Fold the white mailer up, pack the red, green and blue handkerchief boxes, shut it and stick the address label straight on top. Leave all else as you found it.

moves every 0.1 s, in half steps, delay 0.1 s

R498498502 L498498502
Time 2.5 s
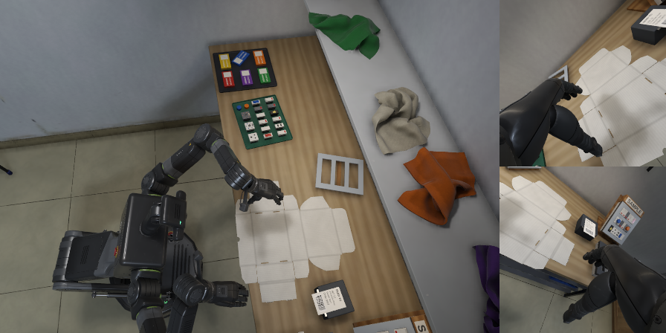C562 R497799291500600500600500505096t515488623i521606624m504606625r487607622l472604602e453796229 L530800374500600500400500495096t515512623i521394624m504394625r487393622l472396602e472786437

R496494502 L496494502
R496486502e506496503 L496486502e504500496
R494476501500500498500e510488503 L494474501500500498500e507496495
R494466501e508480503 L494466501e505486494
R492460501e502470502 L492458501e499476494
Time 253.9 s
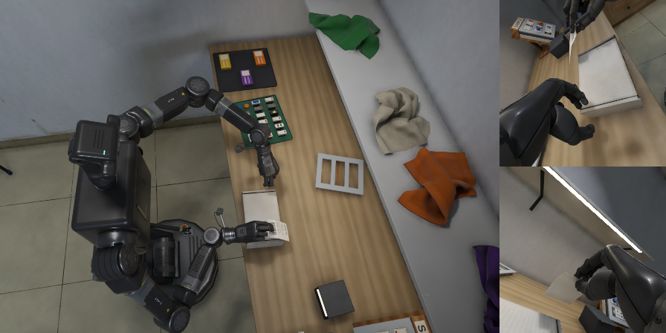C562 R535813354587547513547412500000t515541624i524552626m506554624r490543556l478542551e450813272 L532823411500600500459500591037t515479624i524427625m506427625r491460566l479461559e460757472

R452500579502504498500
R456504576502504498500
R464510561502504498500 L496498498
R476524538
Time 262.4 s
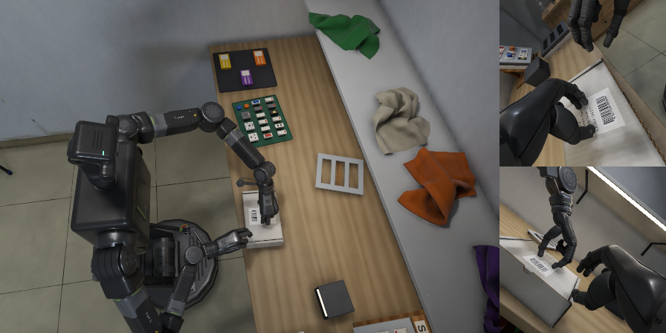C562 R511825346561574527568433530031t515524624i524570626m506570625r490541566l479539560e444801250 L531836374501600500481500598038t515480625i524427625m506428625r490460566l479461559e475765448

L486482501t500499500m501499501
L470488499
L450498497
L440500496m500501500
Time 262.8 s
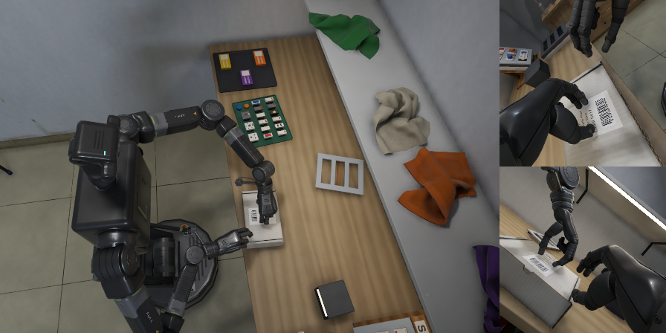C562 R511826347561574527568433530031t515524624i524570626m506570625r490541566l479539560e444801250 L529834374500600500481500598037t515479625i524427625m507427626r490460566l479461559e474764450

L454504495e490490521
L478508498
L496516500
L500520500
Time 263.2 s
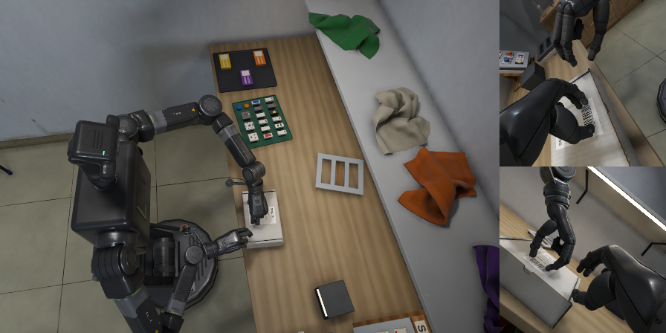C562 R511825347561574527568433530031t515524624i524570626m506570625r490541566l479539560e444801250 L521835373501600500481500598037t515479625i524427625m507427626r490460566l479461559e473763454

L500514502
hold
Lm499498501
hold
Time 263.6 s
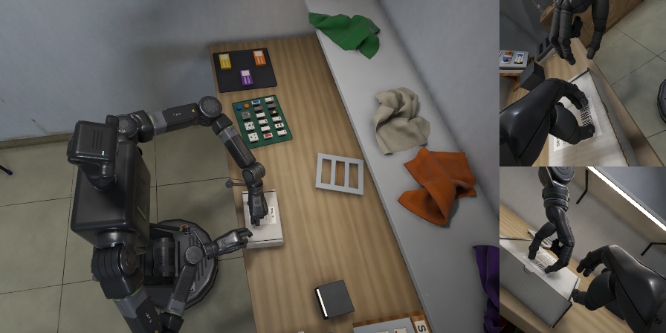C562 R511825347561574527568433530031t515524624i524570626m506570625r490541566l479539560e444801250 L521836373501600500481500598037t515479625i524427625m506428625r490460566l479461559e473764454

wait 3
R502500502 L500512504m500498501
Lm500497501
hold
R502498500
hold
Lm500497501
L500496504t500501500i500498501m500495501
L500470504t500502499m500494501
R501498494t500497500i500503500m500502500 L492450515498494500500t500505500i500496500m500492501
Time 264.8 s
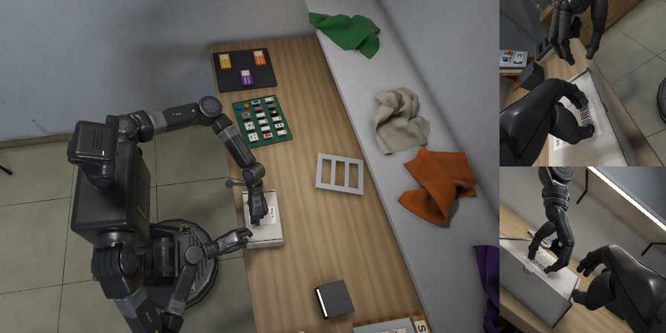C562 R511825347561574527568433530031t515524624i524570626m506570625r490541566l479539560e444801250 L521835373500600500481500598040t515480624i524426626m506424626r490460566l479461559e473763455

R500492484 L482444540498482500500m500497500e477458550
R499486470t500495500i500505500m500505500 L464456573498470500500t500505501i500496500m500498500e452452579
R502482458t500494500i500505500m500506500 L451466602500458500500t500505500i500496500m500498499e430452595
R503480448 L444476617498450500500t500505500i500495500m500497499e407460603
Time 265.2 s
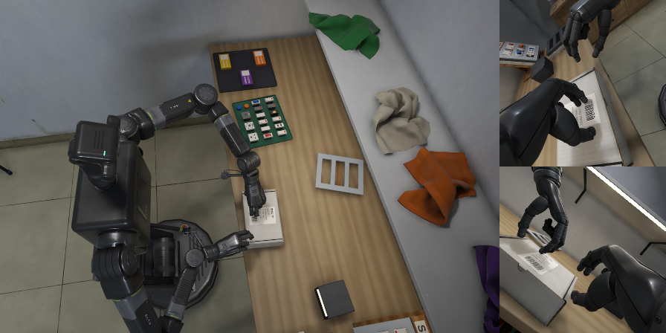C562 R512824342561574527568433530039t515520624i524574626m506574625r490541566l479539560e443798247 L517826382501600500468501595049t515485625i524422626m506420626r490460566l479461559e468756463

R504480446t500493500i500507500m500507500 L441478621498448500500t500506500i500494500m500495500
R504478446t500496500i500503500m500503500 L441480621498448500500t500504500i500496500m500497500
R506482446t500492500i500508500m500507500 L442480619498448500500t500506500i500494500m500494500
R506480446t500497500i500503500m500503500 L443480621500448500500i500496500m500496500
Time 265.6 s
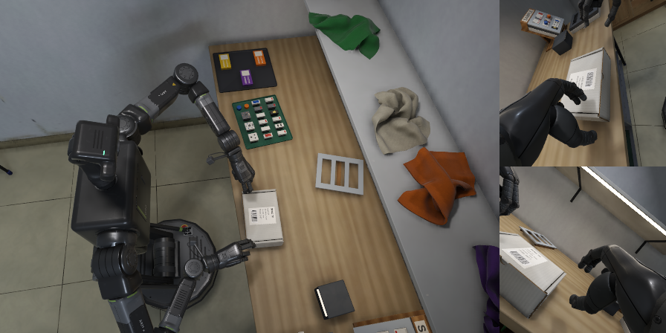C562 R513820332561574527568433531052t515513624i524580626m506580625r490541566l479539560e441789238 L506822406502600499437502578060t515491625i524416625m506416625r490460566l479461559e448750482

R506480446t500493500i500507499m500507500 L444480619500448500500t500507500i500493500m500493500
R506480444t501497500i500503499m500503500 L445480621500448500500t500504500i500496500m500496500
R506482444t501492500i500507500m500508500 L445480619498448500500t500508500i500493500m500493500
R505486456t500490500i500509500m500509500 L456484596500458500500
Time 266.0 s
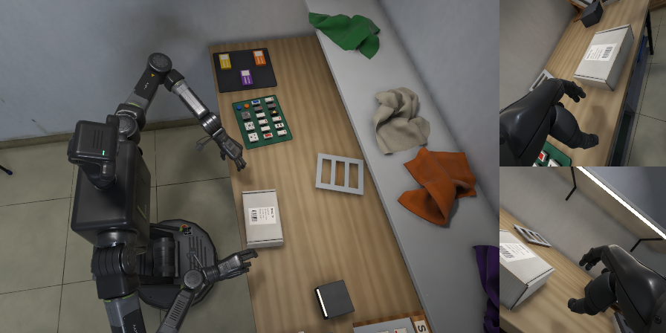C562 R514816320561574527568433530067t515506624i524588625m506588625r490541566l479539560e438775230 L494818432503600498412504547075t515498625i524408626m506408625r490460566l479461559e415748495

R504492476m500508500 L474490554
R503498494
L504500498500500502500
hold
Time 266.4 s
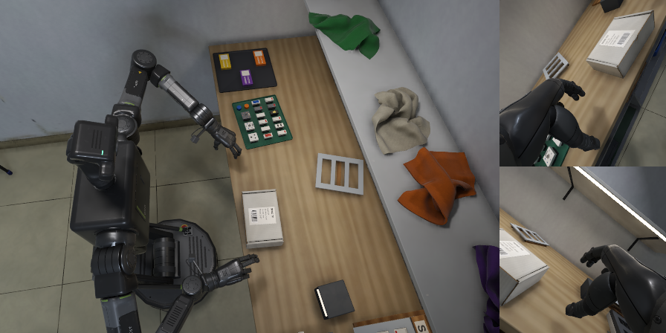C562 R514815317561574527568433530083t515497624i524595625m506595625r490541566l479539560e437772228 L490817439504600499408504538083t514503625i524405626m506405625r490460566l479461559e407747495

L502500498500500500500
hold
R500498500
hold
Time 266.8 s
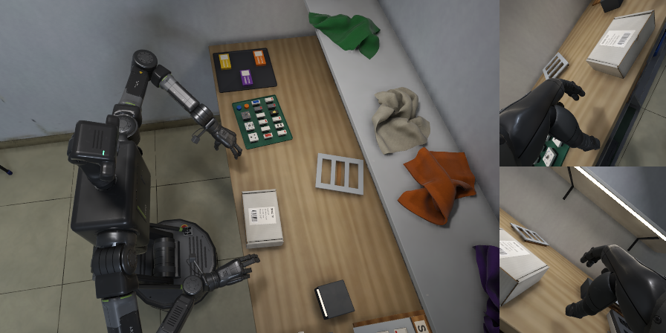C562 R514815317561574527568433530083t515497624i524595625m506596625r490541566l479539560e437772228 L490817439503600499408504538083t514503625i524405626m506404625r490460566l479461559e407747495

hold
R502500498 L504500500
L504500498
hold
hold
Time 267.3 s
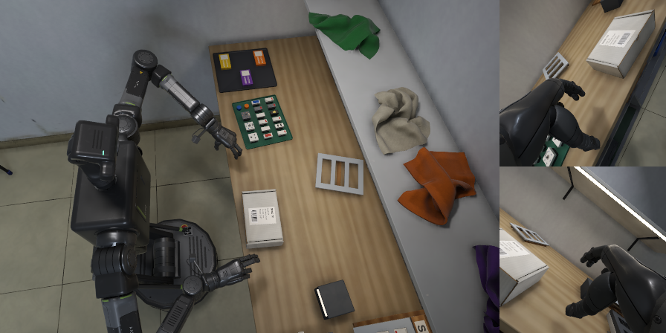C562 R514815317561574527568433530083t515497624i524595625m506596625r490541566l479539560e437772228 L491817439503600499408504538083t514503625i524405626m506404625r490460566l479461559e408747495

hold
hold
hold
hold
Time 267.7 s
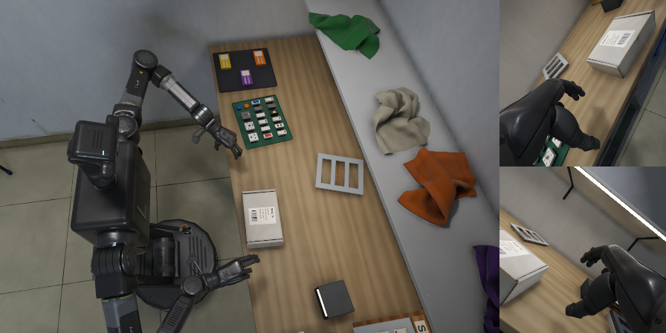C562 R514815317561574527568433530083t515497624i524595625m506596625r490541566l479539560e437772228 L491817439503600499408504538083t514503625i524405626m506404625r490460566l479461559e408747495

hold
hold
hold
hold
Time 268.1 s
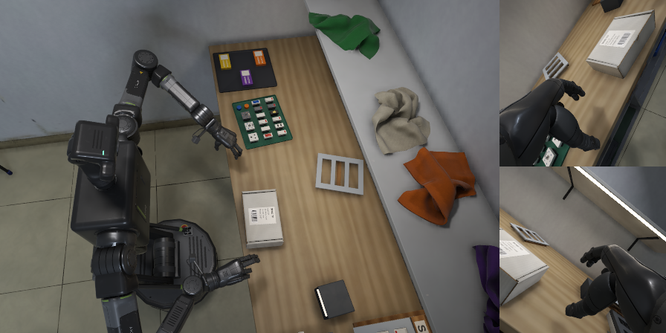C562 R514815317561574527568433530083t515497624i524595625m506596625r490541566l479539560e437772228 L491817439503600499408504538083t514503625i524405626m506404625r490460566l479461559e408747495

done
